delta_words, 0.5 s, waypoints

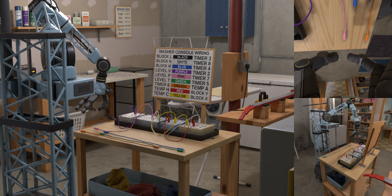R -303 494 2563, -17 98 6, -68 -7 -73, 21, tips 0 -23 158, 30 125 157, 0 21 160, -30 124 157. Base. Camera 607, 0 16 99, 100 1 0

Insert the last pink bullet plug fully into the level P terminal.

R left 24 down 27 away 4 tipnear 1 ccw 2 close 1t500500500i500499501m500500501r500500500 B500500500
